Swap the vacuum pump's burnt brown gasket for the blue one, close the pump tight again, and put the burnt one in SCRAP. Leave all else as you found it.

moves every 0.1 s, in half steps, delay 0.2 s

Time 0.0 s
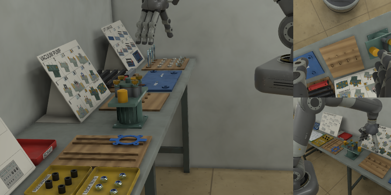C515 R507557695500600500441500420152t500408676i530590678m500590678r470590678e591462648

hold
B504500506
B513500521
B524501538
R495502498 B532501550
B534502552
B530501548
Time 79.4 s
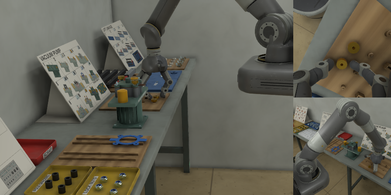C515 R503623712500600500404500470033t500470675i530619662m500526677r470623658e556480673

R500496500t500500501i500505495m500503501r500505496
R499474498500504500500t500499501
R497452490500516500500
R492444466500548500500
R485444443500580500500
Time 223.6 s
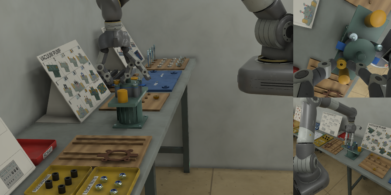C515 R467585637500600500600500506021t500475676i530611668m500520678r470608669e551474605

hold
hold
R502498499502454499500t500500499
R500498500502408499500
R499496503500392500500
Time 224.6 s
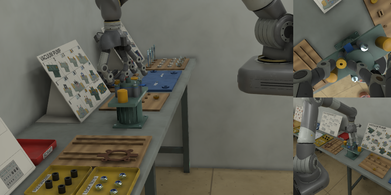C515 R467585637501600501567499574024t500474675i530610669m500522678r470608669e552471613

R498498501500394500500
R500498500500394500500t500501501i500508494r500508494
R500498500500394500500i500507494m500501500r500508494
R500500500499398498500i500506495r500507495
R500500500499400498500i500506495
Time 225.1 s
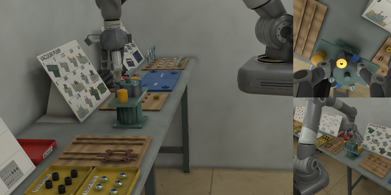C515 R467584637500600501470499595025t500474675i530614666m500522678r470614665e553469622

R499500498500398500500i500508493r500504497
R499498498500398500500i500508493r500503497
R500500500500400500500i500505496
R500502500499400498500i500505496
R500500500499398498500i500504496r500502499
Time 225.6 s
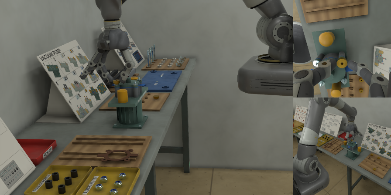C515 R467584637500600500403500526025t500475676i530619662m500523678r470622659e554468629

R500500500500398500500
R500500500500400500500i500503497
R502502499500400500500i500503497
R502502499500398500500
R501502502500398500500
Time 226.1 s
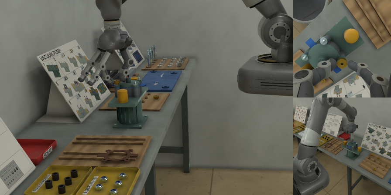C515 R467584637500600500426500433025t500475676i530621660m500523678r470625657e554469636

R501502502500400500500
R500502500499398498500i500503497
R502502499499398498500
R502502499500400500500t500506500i500505496m500495500e501504515
R500502500500400500500t500501500
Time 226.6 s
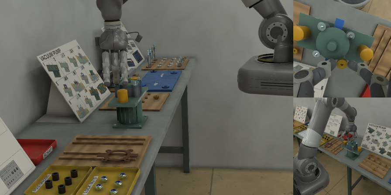C515 R467584637500600500516500401025t500475676i530620661m500523678r470625657e554469642

R500500500500408500500
R500500500500446500500t500503499m500499500
Rt500506498i500499500m500496498r500497503
Ri500497503m500495498r500494505
Rt500506498i500496504r500493506
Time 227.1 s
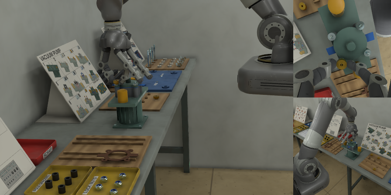C515 R467585637500600500583500445022t500475677i530623659m500520678r470625657e554470647

R502498499500510500500t500507498i500497502m500493498
R502500499500548500500t500510497i500496503m500488496r500493506
R500500500500586500500t500512496i500495504m500485494r500492506
R500498500500600500500i500497502r500492506
R499498498500602500500i500497502r500494504
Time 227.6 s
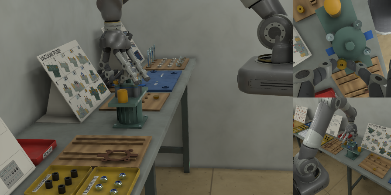C515 R467585637500600500573500432019t500477676i530614666m500520678r470617664e554470646

R500498500500604500500m500486495r500496503
R500498500501604502500i500496502
R500500500501602502500i500496502r500497501
R500498500500600500500i500496503r500499500
R498498501500600500500i500494503
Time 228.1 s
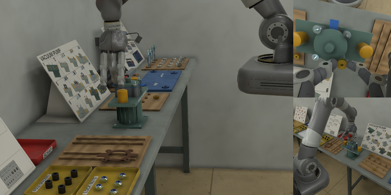C515 R467585637500600500483500401019t500477676i530609670m500519678r470608670e554469640

R498500501500602500500i500495502r500495503
R501498502500602500500i500502499r500493504
R499498503500602500500
R499500503500602500500
R501498502500600500500
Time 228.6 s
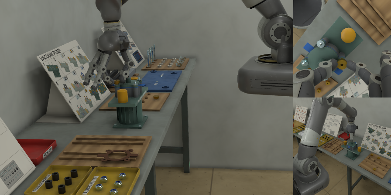C515 R467585637500600500408500460019t500478676i530599676m500520678r470603673e554469633

R501498502500602500500r500498501
R501500502500602500500
R501498502500602500500e498502468
R501498502502604499500
R501500502503604501500
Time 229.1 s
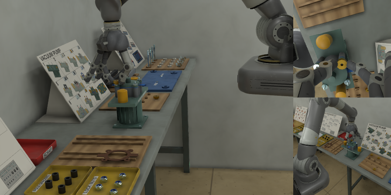C515 R467585637500600500417500555019t500478676i530606672m500520678r470599675e553469627

R503500501505600502500
R503500501510596502500
R502500499513594498500
R500500500514596497500
R498502501510600497500
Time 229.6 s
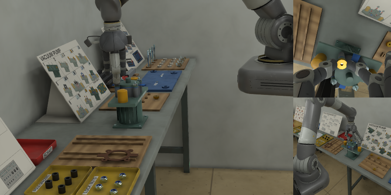C515 R467585637500600504500496600018t500478676i530606672m500519678r470599675e553470617

R501502502504604498500
R502502504502608499500
R502502504502608499500
R502502504500608500500
R500500509501606502500
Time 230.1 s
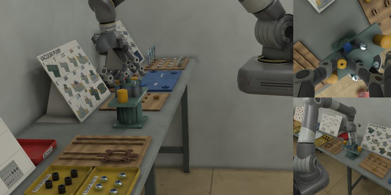C515 R467585637508599506583490555019t500477676i530606672m500520678r470599675e548476607

R501500511500572500500
R502500504500526500500
hold
hold
Rt500506498i500501499m500491497
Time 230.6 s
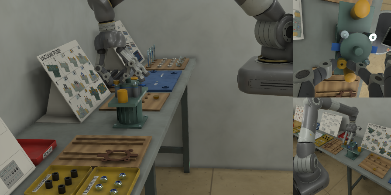C515 R467585637510600499598490485019t500477676i530606672m500520678r470598675e545480603

Rt500501500i500501500m500498500
Rt500499500m500501500
Rt500498500i500501499m500502500
Rt500498500m500502500
Ri500499501
Ri500498502
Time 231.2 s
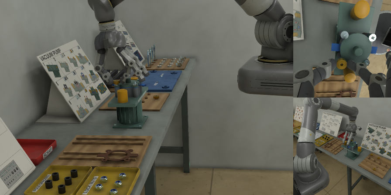C515 R467585637509600499598491485023t500475676i530606672m500521678r470598675e545480603

Rt500500499i500499501
R502492499t500496499i500505497m500504499r500506497
R503472501500498500500i500510493r500515491
R508458512498482501500i500512491m500504500r500520487
R520466537499448503500t500499500i500508494r500517488
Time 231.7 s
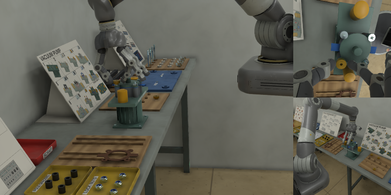C515 R467584637510600499598490486028t500472676i530607671m500524678r470601674e546479603

R533478558499418503500t500501500i500513489r500510492
R539486566499404503500r500507494
R540490567499400503500
R539494566498402501500r500505496
R538498564498404501500i500506494
